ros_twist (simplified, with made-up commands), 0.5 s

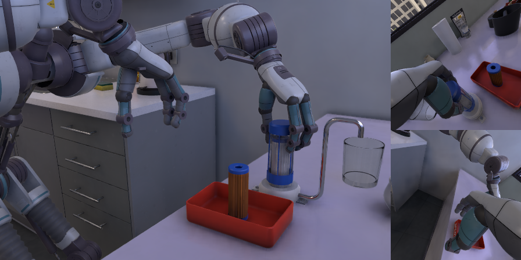R 593 -214 193, -1 0 -100, 45 89 0, 85, tips 21 5 154, 30 111 155, 6 111 155. L 840 -78 134, 1 0 -100, -80 60 0, 45, tips 21 -22 153, 30 -88 155, 6 -87 155. Camera 906 -807 367, -33 90 -28, 94 34 -2

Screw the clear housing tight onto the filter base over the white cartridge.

right_twist: {linear: {x: 0.000, y: 0.000, z: 0.000}, angular: {x: 0.00, y: 0.00, z: 0.00}}
right_gripper: {position: 0.085}
right_thumb: {thumb_x: 0.000, thumb_y: 0.000, thumb_z: 0.000}
right_index: {index_x: 0.000, index_y: 0.000, index_z: 0.000}
right_middle: {middle_x: 0.000, middle_y: 0.000, middle_z: 0.000}
left_twist: {linear: {x: -0.002, y: -0.002, z: -0.003}, angular: {x: 0.00, y: -0.01, z: -1.31}}
left_gripper: {position: 0.030}
left_thumb: {thumb_x: -0.001, thumb_y: 0.008, thumb_z: 0.004}
left_index: {index_x: -0.001, index_y: -0.004, index_z: 0.001}
left_middle: {middle_x: -0.001, middle_y: -0.002, middle_z: 0.000}
